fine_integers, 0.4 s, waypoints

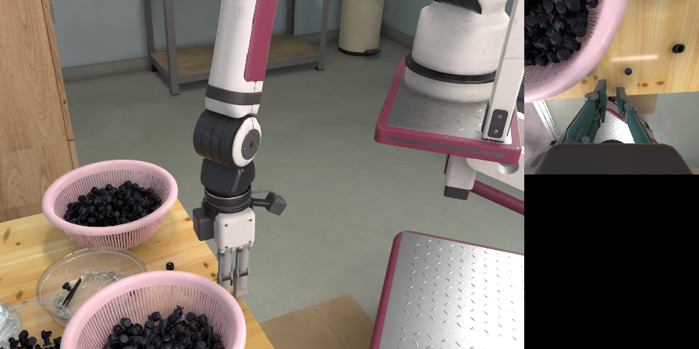R 608 409 35, 0 1 -100, 65 -76 -1, 16. Camera 367 989 608, 27 -81 -52, -95 -32 2
60791,40915,3534,-29349,-10940,-126,1602

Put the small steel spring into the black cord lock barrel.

60760,40789,2304,-29349,-10946,-113,1601
